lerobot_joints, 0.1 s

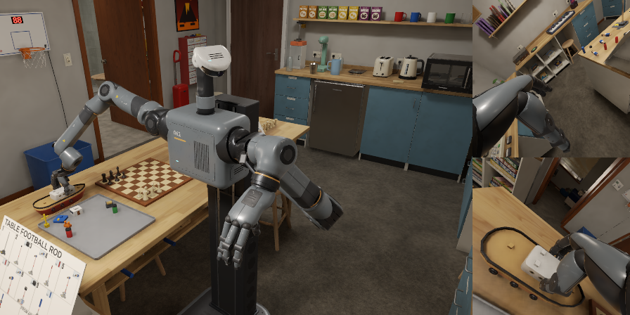R joints 9 109 -65 82 -113 31 -80, 284 -724 67, 1 -2 -100, 10 -99 2, 45, tips 16 14 123, 26 76 125, 6 76 124, -14 43 56. L joints -4 61 43 132 74 -103 20, 415 445 402, 0 -1 -100, -100 0 0, 96, tips 17 13 122, 29 -106 123, 6 -107 125, -18 -107 121. Torso joints 715. Base. Camera 938 838 914, -72 -56 -42, -62 79 0
{"right_j1.pos": 8.5, "right_j2.pos": 109.1, "right_j3.pos": -64.9, "right_j4.pos": 81.9, "right_j5.pos": -113.0, "right_j6.pos": 30.5, "right_j7.pos": -80.0, "right_grip.pos": 47, "right_thumb_x.pos": 16.3, "right_thumb_y.pos": 14.1, "right_thumb_z.pos": 123.3, "right_index_x.pos": 26.2, "right_index_y.pos": 75.8, "right_index_z.pos": 124.7, "right_middle_x.pos": 5.6, "right_middle_y.pos": 75.6, "right_middle_z.pos": 123.8, "right_ring_x.pos": -13.6, "right_ring_y.pos": 43.2, "right_ring_z.pos": 56.0, "left_j1.pos": -3.6, "left_j2.pos": 61.4, "left_j3.pos": 42.7, "left_j4.pos": 132.0, "left_j5.pos": 73.5, "left_j6.pos": -102.9, "left_j7.pos": 20.1, "left_grip.pos": 100, "left_thumb_x.pos": 16.9, "left_thumb_y.pos": 12.6, "left_thumb_z.pos": 122.0, "left_index_x.pos": 29.1, "left_index_y.pos": -106.0, "left_index_z.pos": 123.5, "left_middle_x.pos": 5.6, "left_middle_y.pos": -106.9, "left_middle_z.pos": 124.6, "left_ring_x.pos": -18.0, "left_ring_y.pos": -107.0, "left_ring_z.pos": 121.0, "t1.pos": 714.7, "forward.pos": 0.0, "left.pos": 0.0, "turn_left.pos": 0.0}

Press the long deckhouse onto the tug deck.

{"right_j1.pos": 8.5, "right_j2.pos": 108.3, "right_j3.pos": -64.9, "right_j4.pos": 81.7, "right_j5.pos": -113.2, "right_j6.pos": 30.7, "right_j7.pos": -80.4, "right_grip.pos": 31, "right_thumb_x.pos": 21.8, "right_thumb_y.pos": 59.9, "right_thumb_z.pos": 107.7, "right_index_x.pos": 24.2, "right_index_y.pos": 51.2, "right_index_z.pos": 118.6, "right_middle_x.pos": 5.6, "right_middle_y.pos": 53.5, "right_middle_z.pos": 116.7, "right_ring_x.pos": -13.4, "right_ring_y.pos": 43.3, "right_ring_z.pos": 56.0, "left_j1.pos": -3.2, "left_j2.pos": 61.9, "left_j3.pos": 42.3, "left_j4.pos": 132.0, "left_j5.pos": 73.7, "left_j6.pos": -103.0, "left_j7.pos": 20.6, "left_grip.pos": 100, "left_thumb_x.pos": 16.9, "left_thumb_y.pos": 12.6, "left_thumb_z.pos": 122.0, "left_index_x.pos": 29.1, "left_index_y.pos": -106.0, "left_index_z.pos": 123.5, "left_middle_x.pos": 5.6, "left_middle_y.pos": -106.9, "left_middle_z.pos": 124.6, "left_ring_x.pos": -18.0, "left_ring_y.pos": -107.0, "left_ring_z.pos": 121.0, "t1.pos": 713.8, "forward.pos": 0.0, "left.pos": 0.0, "turn_left.pos": 0.0}
